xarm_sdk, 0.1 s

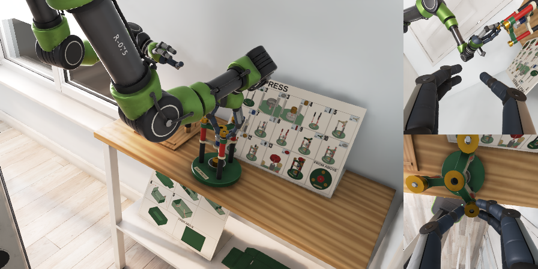R 527 -58 202, 0 0 -100, 58 -81 0, 20, tips 0 -19 146, 12 18 147, -12 19 147. L 516 235 320, 8 -98 15, 68 -6 -73, 32, tips 0 25 146, 12 -24 147, -12 -24 147. Base. Camera -32 -770 770, 47 69 -55, 85 -52 7
right.set_servo_cartesian([526.7, -57.8, 202.0, -180.0, 0.1, 35.6])
right.set_gripper_position(137)
right.move_thumb(0.0, -18.9, 145.8)
right.move_index(11.5, 17.6, 147.3)
right.move_middle(-11.5, 19.4, 147.0)
left.set_servo_cartesian([516.5, 235.3, 320.0, -78.1, 41.4, -167.5])
left.set_gripper_position(217)
left.move_thumb(0.0, 25.2, 145.7)
left.move_index(11.5, -24.1, 147.0)
left.move_middle(-11.5, -24.0, 146.9)
base.move(0.0, 0.0, 0.0)

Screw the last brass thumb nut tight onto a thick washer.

right.set_servo_cartesian([526.6, -57.6, 201.3, -180.0, 0.2, 16.1])
right.set_gripper_position(21)
right.move_thumb(0.0, -7.9, 140.8)
right.move_index(11.5, 8.6, 143.3)
right.move_middle(-11.5, 10.4, 143.0)
left.set_servo_cartesian([516.5, 235.4, 320.0, -78.2, 41.4, -167.5])
left.set_gripper_position(216)
left.move_thumb(0.0, 25.3, 145.7)
left.move_index(11.5, -24.2, 147.2)
left.move_middle(-11.5, -23.9, 147.0)
